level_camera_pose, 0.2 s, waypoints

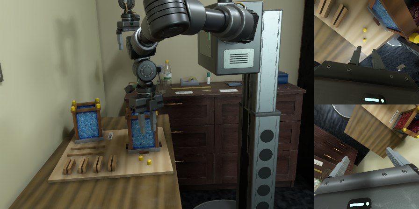R -139 92 1441, 0 100 0, -66 0 -75, 110. L -48 345 934, 0 100 0, 83 0 56, 32. Base. Camera 488, -1 27 96, 100 5 0
R465523610500600500434500425110 L488586483500600500583500556032 B500500500

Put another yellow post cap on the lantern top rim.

L488598481499600500576500565032
